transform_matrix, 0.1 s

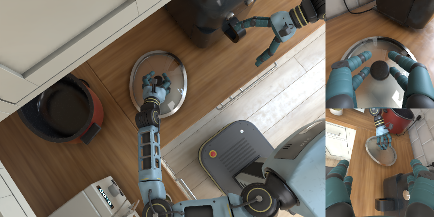R 443 -60 302, 25 74 -63, 93 1 37, 112, tips 19 -66 131, 19 66 131, -19 66 131, -19 -66 131. L 581 205 77, 56 -59 -58, -72 -69 0, 29, tips 19 23 131, 19 -23 131, -19 -27 132, -19 28 132. Camera 336 348 1096, 13 -8 -99, -60 -80 -1
right matrix: -0.279 0.928 0.247 0.443 0.675 0.007 0.738 -0.060 0.683 0.373 -0.628 0.302; gripper: 0.112; thumb: 0.019 -0.066 0.131; index: 0.019 0.066 0.131; middle: -0.019 0.066 0.131; ring: -0.019 -0.066 0.131
left matrix: 0.401 -0.722 0.564 0.581 -0.413 -0.692 -0.593 0.205 0.818 0.005 -0.575 0.077; gripper: 0.029; thumb: 0.019 0.023 0.131; index: 0.019 -0.023 0.131; middle: -0.019 -0.027 0.132; ring: -0.019 0.028 0.132

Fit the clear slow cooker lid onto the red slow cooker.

right matrix: -0.281 0.927 0.248 0.442 0.674 0.006 0.739 -0.060 0.683 0.375 -0.627 0.303
left matrix: 0.404 -0.711 0.576 0.581 -0.411 -0.704 -0.579 0.208 0.817 -0.003 -0.577 0.114; gripper: 0.030; middle: -0.019 -0.012 0.128; ring: -0.019 0.013 0.129
